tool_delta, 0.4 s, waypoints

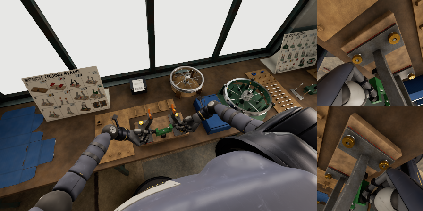R 99 718 334, -96 -3 -27, 2 98 -17, 0, tips 15 49 122, 24 51 125, 3 45 123, -10 43 57, -22 42 52. L -41 720 299, 96 4 29, -1 -98 18, 0, tips 8 -52 120, 19 -41 122, 6 -45 68, -10 -41 60, -21 -41 54. Base. Head -27 57. Camera 852, 0 84 55, 100 0 0

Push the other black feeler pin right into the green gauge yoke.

R499499486501499500500t503513494i497491496m502496497r500500499l500500500 L498504484499499500501t506510504i499491504m500501505r500501506l500501504 B500500501 E501500
